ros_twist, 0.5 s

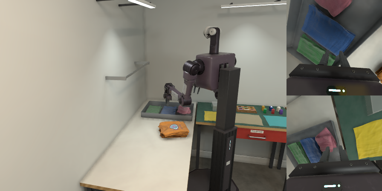R 460 -244 1033, 21 5 -98, -84 -50 -20, 30. L 549 84 952, 24 -8 -97, -92 30 -25, 33. Base. Camera -1078 1367 1713, 81 -50 -31, -53 -85 -4

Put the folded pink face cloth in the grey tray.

right_twist: {linear: {x: 0.035, y: 0.013, z: -0.042}, angular: {x: -0.12, y: 0.05, z: 0.67}}
right_gripper: {position: 0.033}
left_twist: {linear: {x: -0.020, y: 0.041, z: 0.019}, angular: {x: 0.00, y: -0.02, z: 0.10}}
left_gripper: {position: 0.033}
cmd_vel: {linear: {x: 0.000, y: 0.000}, angular: {z: 0.000}}
